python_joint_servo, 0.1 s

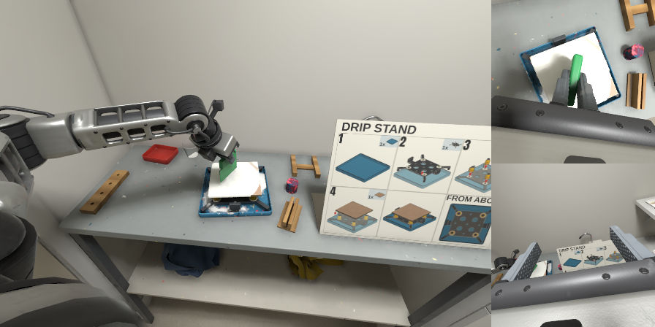R joints 102 61 -37 123 -97 76 39, 397 -179 585, 86 48 -19, 49 -87 0, 110. L joints 59 74 -64 110 -119 63 40, 498 360 136, 53 1 -85, 2 -100 0, 13. Torso joints 465. Base. Head 33 38. Camera 112 47 501, 66 43 -61, 55 -84 0
right.servo_j([1.774, 1.059, -0.640, 2.155, -1.698, 1.332, 0.687])
right.gripper.move(0.110)
left.servo_j([1.024, 1.289, -1.120, 1.918, -2.081, 1.106, 0.707])
left.gripper.move(0.013)
torso.move(0.465)
base.move(0.000, 0.000, 0.000)
head.move(0.577, 0.661)

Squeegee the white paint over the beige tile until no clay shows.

left.servo_j([1.010, 1.252, -1.129, 1.936, -2.128, 1.117, 0.756])
left.gripper.move(0.000)
head.move(0.575, 0.659)
